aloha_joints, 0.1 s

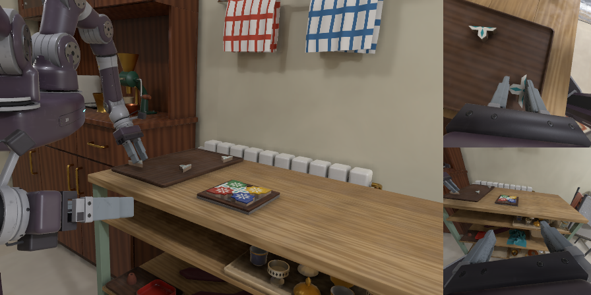R joints 84 72 -8 127 -124 -68 154, 246 -329 911, 70 66 -26, 71 -64 28, 94. L joints 66 19 82 65 56 39 21, 273 384 802, 41 -35 -84, -66 -75 -1, 33. Torso joints 733. Base. Camera 324 -826 1120, 20 95 -22, 98 -20 4
[1.154, 0.323, 1.430, 1.143, 0.971, 0.680, 0.364, 0.36, 1.467, 1.263, -0.137, 2.213, -2.173, -1.190, 2.680, 1.00, 0.733, 0.000, 0.000, 0.000]

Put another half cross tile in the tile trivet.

[1.061, 0.200, 1.441, 1.245, 1.015, 0.671, 0.411, 0.24, 1.466, 1.263, -0.137, 2.213, -2.172, -1.190, 2.680, 1.00, 0.733, 0.000, 0.000, 0.000]
